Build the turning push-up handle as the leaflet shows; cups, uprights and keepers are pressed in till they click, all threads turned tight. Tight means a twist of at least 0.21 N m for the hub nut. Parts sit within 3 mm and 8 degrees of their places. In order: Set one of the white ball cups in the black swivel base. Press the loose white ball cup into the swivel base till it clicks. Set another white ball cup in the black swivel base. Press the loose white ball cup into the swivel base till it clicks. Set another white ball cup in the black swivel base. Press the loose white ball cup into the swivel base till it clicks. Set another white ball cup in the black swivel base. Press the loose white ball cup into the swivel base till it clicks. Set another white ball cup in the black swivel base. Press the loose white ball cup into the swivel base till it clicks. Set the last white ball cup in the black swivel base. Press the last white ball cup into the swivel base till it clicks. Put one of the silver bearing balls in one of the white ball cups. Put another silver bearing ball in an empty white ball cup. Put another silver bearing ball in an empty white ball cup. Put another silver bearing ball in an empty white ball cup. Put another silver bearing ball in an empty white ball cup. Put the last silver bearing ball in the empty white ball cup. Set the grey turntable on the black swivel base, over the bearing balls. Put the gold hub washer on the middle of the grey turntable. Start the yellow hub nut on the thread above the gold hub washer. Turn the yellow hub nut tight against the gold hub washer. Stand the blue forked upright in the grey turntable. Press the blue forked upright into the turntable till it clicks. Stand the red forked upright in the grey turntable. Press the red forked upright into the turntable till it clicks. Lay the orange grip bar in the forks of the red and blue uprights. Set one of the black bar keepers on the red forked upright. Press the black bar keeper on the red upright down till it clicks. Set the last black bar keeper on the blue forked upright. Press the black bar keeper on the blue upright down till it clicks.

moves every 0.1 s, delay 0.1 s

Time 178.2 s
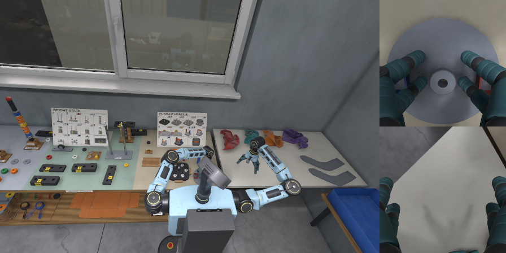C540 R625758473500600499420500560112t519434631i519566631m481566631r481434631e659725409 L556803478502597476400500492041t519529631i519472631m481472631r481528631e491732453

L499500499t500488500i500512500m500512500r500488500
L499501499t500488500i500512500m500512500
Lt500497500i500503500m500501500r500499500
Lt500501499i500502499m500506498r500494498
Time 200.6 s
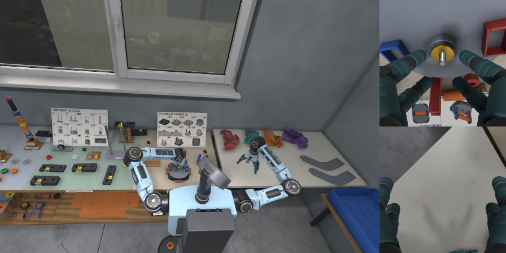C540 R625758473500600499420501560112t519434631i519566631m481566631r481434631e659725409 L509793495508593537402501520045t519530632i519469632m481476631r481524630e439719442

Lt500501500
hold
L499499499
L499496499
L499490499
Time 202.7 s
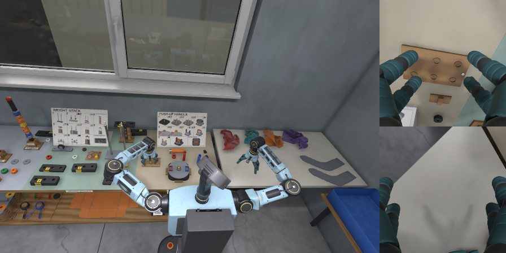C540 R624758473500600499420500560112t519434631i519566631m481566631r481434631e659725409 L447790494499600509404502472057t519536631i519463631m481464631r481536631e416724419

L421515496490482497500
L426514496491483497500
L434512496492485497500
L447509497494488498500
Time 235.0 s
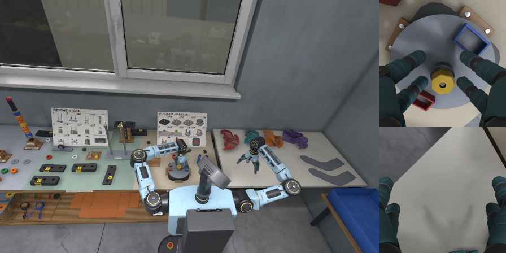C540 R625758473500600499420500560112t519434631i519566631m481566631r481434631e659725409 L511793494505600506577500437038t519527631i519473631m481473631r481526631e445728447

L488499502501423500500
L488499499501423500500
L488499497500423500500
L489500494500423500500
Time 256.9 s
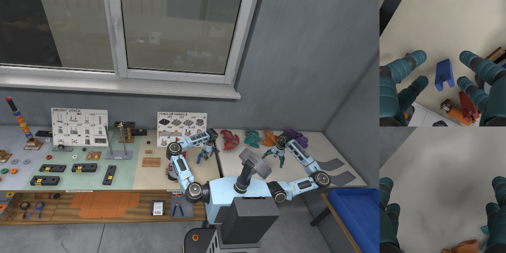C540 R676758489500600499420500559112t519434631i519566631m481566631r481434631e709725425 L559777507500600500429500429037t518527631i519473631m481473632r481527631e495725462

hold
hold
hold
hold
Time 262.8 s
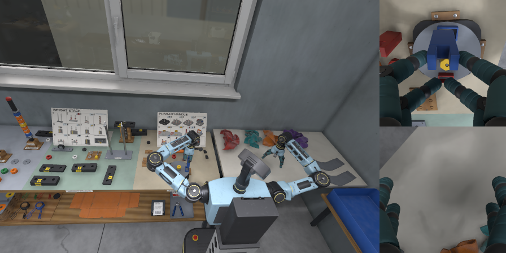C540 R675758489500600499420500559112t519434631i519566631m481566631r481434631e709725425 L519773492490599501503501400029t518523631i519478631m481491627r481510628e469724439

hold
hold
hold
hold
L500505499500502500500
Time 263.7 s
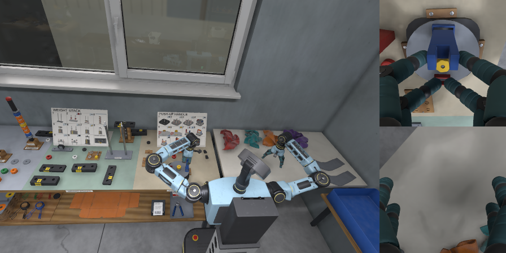C540 R675758489500600499420501559112t519434631i519566631m481566631r481434631e709725425 L519777491489599501502501400029t518523631i519478631m481491627r481510628e469726438

L500507499
L500507499
L500507499
L500507499
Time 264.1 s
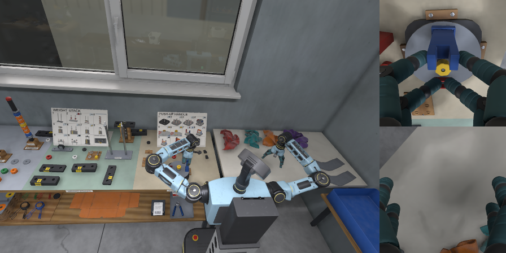C540 R675758489500600499420501559112t519434631i519566631m481566631r481434631e709725425 L519779491489599501502501400029t518523631i519478631m481491627r481510628e468726438

L499506499
L499505499
hold
hold
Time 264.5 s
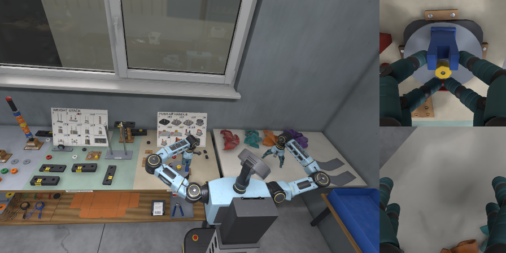C540 R675758489500600499420501559112t519434631i519566631m481566631r481434631e709725425 L519781491489599501502501400029t518523631i519478631m481491627r481510628e468727438

hold
Lt500493498i500511497
Lt500498500i500504499
Lt500501500i500499500m500499500r500501500
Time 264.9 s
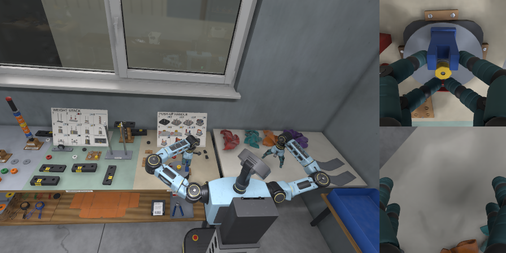C540 R675758489500600499420501559112t519434631i519566631m481566631r481434631e709725425 L519781491489599501502501400030t518523631i519477631m481491627r481510628e468727438

Lt500503500i500497500m500497500r500503500
Lt500505500i500495500m500494501r500506501
Lt500507500i500493500m500486503r500514502
Lt500503500i500497500m500486503r500514503
Lm500488502r500512502
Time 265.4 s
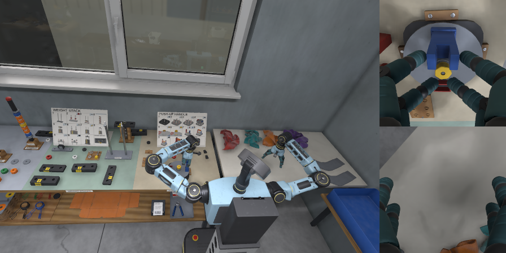C540 R675758489500600499420501559112t519434631i519566631m481566631r481434631e709725425 L519781491489599501502501400042t518529631i519471631m481482629r481518629e468727438

L500499499t500499500m500493501
L500498499m500496501
L500496499m500497501r500502501
L500490499
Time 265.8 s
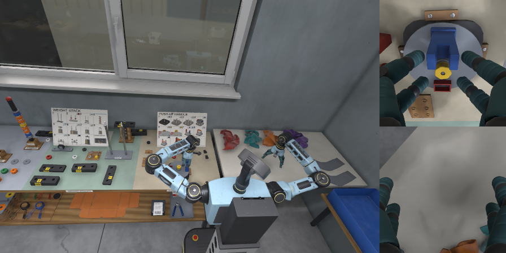C540 R675758489500600499420501559112t519434631i519566631m481566631r481434631e709725425 L519781491489599501502501400042t518529631i519471631m481473630r481527631e468727438

L500484499
L500480499
L499479499
L499485499
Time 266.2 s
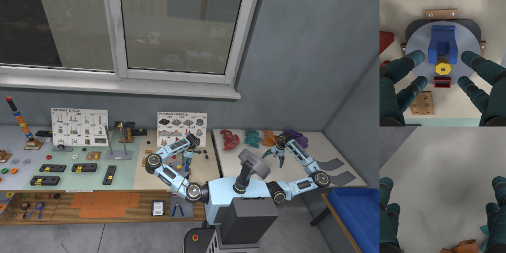C540 R675758489500600499420501559112t519434631i519566631m481566631r481434631e709725425 L519776491489599501502501400042t518529631i519471631m481472631r481528631e468725438

L499491499
hold
hold
hold
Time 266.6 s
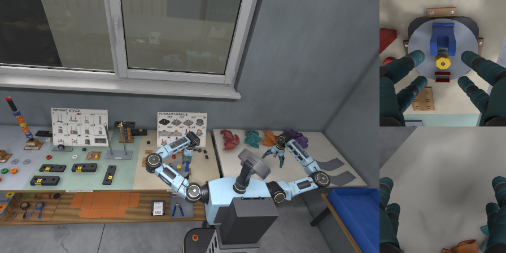C540 R675758489500600499420501559112t519434631i519566631m481566631r481434631e709725425 L519774491489599501502501400041t518529631i519471631m481472631r481528631e469725438

L500500499t500494500i500506500m500506500r500493500
L500502499t500488500i500512500m500512500r500487500
Lt500488500i500512500m500512500r500487500
L500502499t500489500i500512500m500511500r500494500
Lt500495500i500505500m500505500r500494500
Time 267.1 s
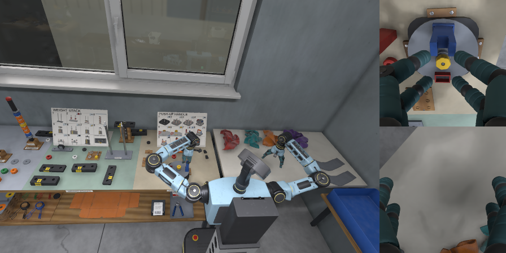C540 R675758489500600499420501559112t519434631i519566631m481566631r481434631e709725425 L519774491489599501502501400019t518517631i519482631m481482631r481517632e469725438

L500501499r500498500
L499501499t500494498i500509497m500510497r500488496
L499502499t500499500i500501500m500501500r500498499
Lt500495498i500509497m500509497r500491497
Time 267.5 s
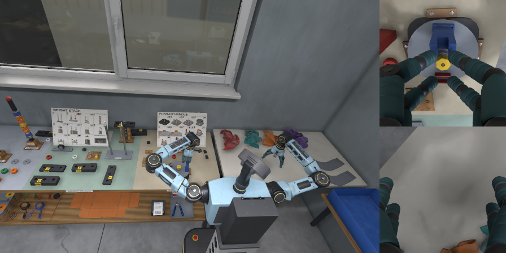C540 R675758489500600499420501559112t519434631i519566631m481566631r481434631e709725425 L519774491489599501502501400006t518511630i519489630m481490630r481510630e469725438

L500502499t500502501i500498501m500498501r500503501
L500503499m500497501
L500505499
L500508499
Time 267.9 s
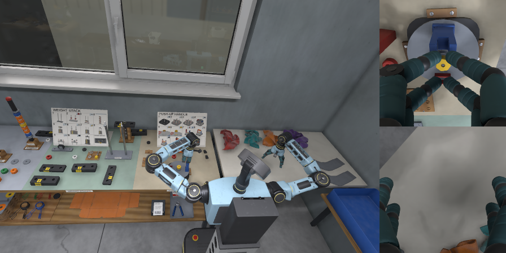C540 R675758489500600499420501559112t519434631i519566631m481566631r481434631e709725425 L519775491489599501502501400007t518512631i519489630m481489631r481510630e469726438

L499510499
L499511499
L499513499
L498515500
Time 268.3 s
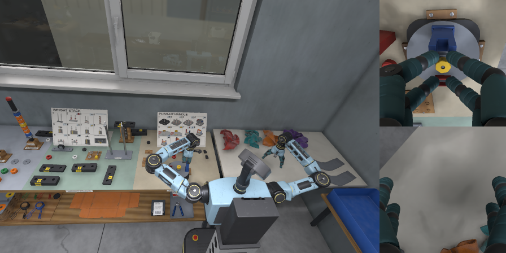C540 R675758489500600500420500559112t519434631i519566631m481566631r481434631e709725425 L519776491490599501502501400007t519512630i519488631m481488631r481512631e468726438

L497515500m500501500r500499500
L497515500t500497499i500506498m500507497r500493497
L498513500499500502500t500493497i500513495m500514494r500487494
L498508500t500489496i500519492m500519491r500482491
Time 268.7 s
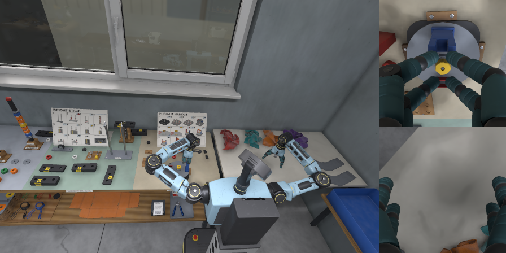C540 R675758489500600500420500559112t519434631i519566631m481566631r481434631e709725425 L519777490491600502502502400007t519511629i519487630m481491630r481508629e468727438

L498501500t500487495i500521490m500518490r500482490
L498492501t500492497m500518490
L498487501t500493498i500514493m500515492r500485492e503491502
L499486500t500507504i500493504m500493503r500507503
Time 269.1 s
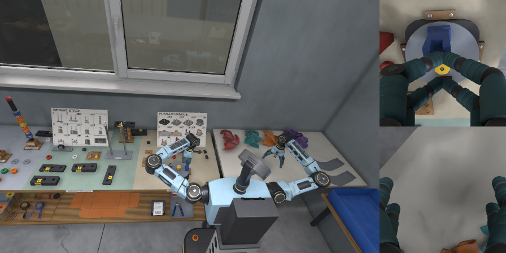C540 R675758489500600499420501559112t519434631i519566631m481566631r481434631e709725425 L519777491490600500502501400000t519506627i519495628m481495628r481505628e468726438

hold
L500495498m500494502
Lt500502501
hold
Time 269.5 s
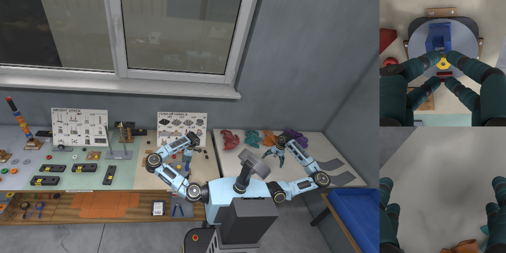C540 R675758489500600499420500559112t519434631i519566631m481566631r481434631e710725425 L519774491489599501502501400007t519512631i519489631m481489631r481511631e469724438

Li500499500
L500501502
L500502504
L500506504
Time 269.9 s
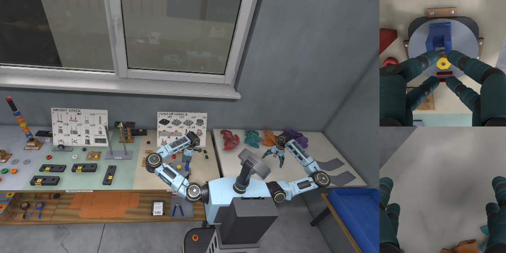C540 R675758489500600499420501559112t519434631i519566631m481566631r481434631e710725425 L519774491489599501502501400008t519512631i519488631m481488631r481512631e469724439

L500509503
L500511501
L499512499
L500512499500500500500
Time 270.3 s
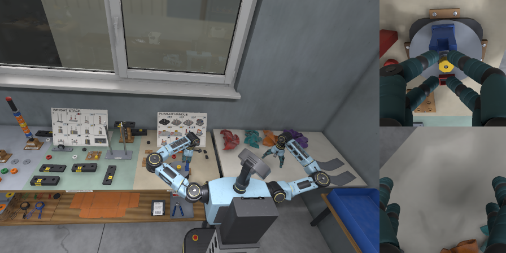C540 R675758489500600499420500559112t519434631i519566631m481566631r481434631e710725425 L519776492489599501502501400008t519512631i519488631m481488631r481512631e469725439

L499515499
L498517500
L498517500i500501500
hold
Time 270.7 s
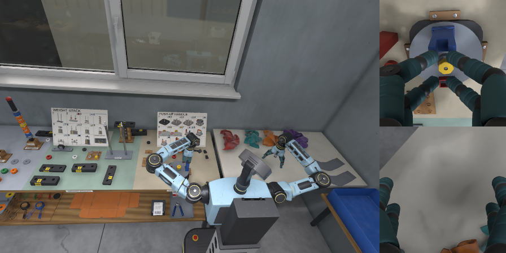C540 R675758488500600500420500559112t519434631i519566631m481566631r481434631e709725425 L519777492491600501502502400008t519511630i519487630m481488631r481512631e469725439

L498515500t500501502
L498509500i500502501
L498502500
L498496500t500502502i500503501
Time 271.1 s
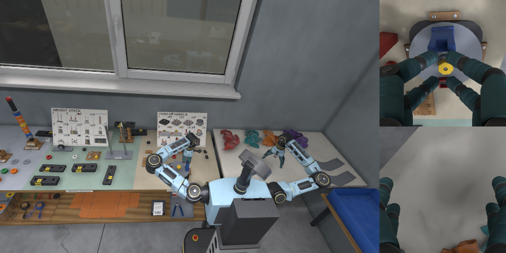C540 R675758489500600500420500559112t519434631i519566631m481566631r481434631e709725425 L519776492491600501502501400008t519511630i519487631m481488631r481512631e469726439

L498490500t500503502i500503501
L499490499
L500491498t500501500i500501500
Lt500499499i500499499
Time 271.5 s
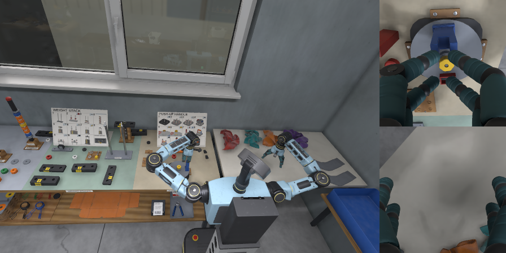C540 R675758489500600499420501559112t519434631i519566631m481566631r481434631e709725425 L519775492490599500502500400008t519514632i519489632m481488631r481512631e469725439

hold
Li500499500
hold
L499499500t500506500i500494500m500494500r500506500
L500494505500501499500t500518500i500482500m500482500r500518500
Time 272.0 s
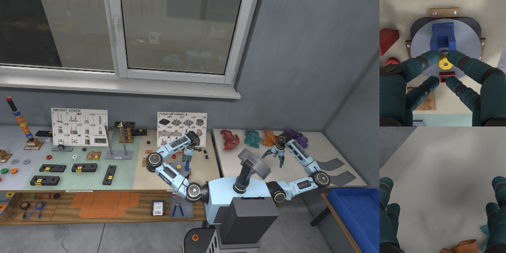C540 R675758489500600499420501559112t519434631i519566631m481566631r481434631e710725425 L519774492489599500502501400010t519514631i519487631m481487631r481513631e469725439

L501490514500501497500t500524500i500475500m500475500r500525500
L503491529500503494500
L504495543500504491500
L505501557500505488500e522500528
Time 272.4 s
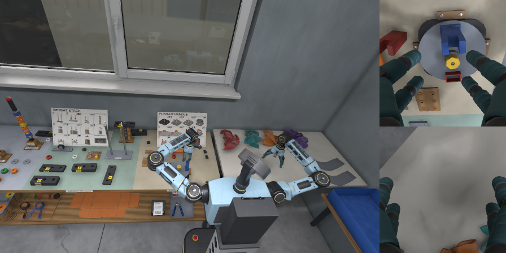C540 R675758489500600499420501559112t519434631i519566631m481566631r481434631e710725425 L520771500494600500499500400056t519537631i519464631m481464631r481536631e472724443

L505507565500506487500
L505515559501505488500
L503523547501504490500
L502526528
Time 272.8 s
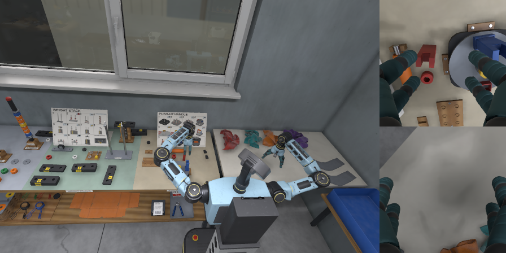C540 R675758489500600499420501559112t519434631i519566631m481566631r481434631e710725425 L522775518507600498494499400059t519538631i519462631m481462631r481538631e480726452

L500523514
L499516505
hold
hold
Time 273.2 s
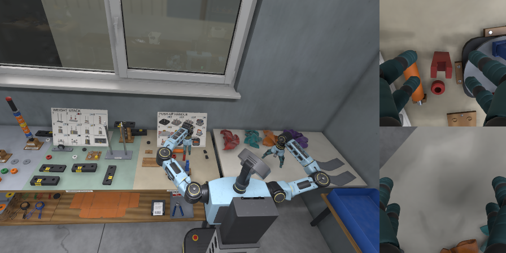C540 R675758489500600499420500559112t519434631i519566631m481566631r481434631e710725425 L523781522510599499493499400059t519538631i519462631m481462631r481538631e482729454

L500501499
hold
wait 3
L500507499500502500500t500495500i500505500m500505500r500495500
L500514499500503500500
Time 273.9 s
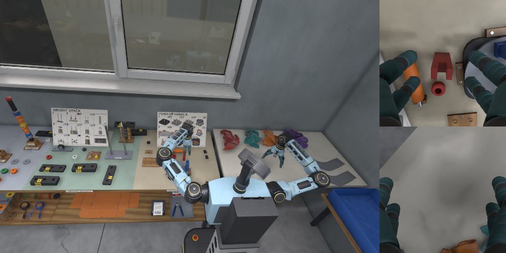C540 R675758489500600499420501559112t519434631i519566631m481566631r481434631e710725425 L523781522510599499493500400059t519538631i519462631m481462631r481538631e482729454

L500519499500503500500t500495500i500505500m500505500r500495500
L500520499500503500500t500495500i500505500m500505500r500495500
L500517499t500499500i500502500m500502500r500498500
L500512499t500495499i500507499m500507499r500493499
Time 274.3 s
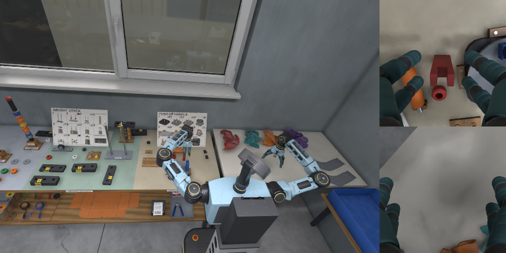C540 R675758489500600499420501559112t519434631i519566631m481566631r481434631e710725425 L523787522510600499489500401046t519531631i519468631m481468631r481532631e482731455

L500507499t500498500i500502500m500503500r500497500
Lt500496499i500505499m500505499r500495499
Lt500501500i500499500m500499500r500501500
Lt500501500i500499500m500499500r500501500
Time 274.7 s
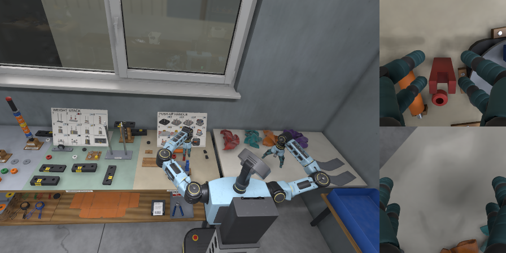C540 R675758489500600499420501559112t519434631i519566631m481566631r481434631e710725425 L523789522510600499489500401040t519528631i519472631m481472631r481528631e482732455

hold
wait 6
L500500499t500489500i500511500m500511500r500489500
L500501499
Lt500488500i500512500m500511500r500489500
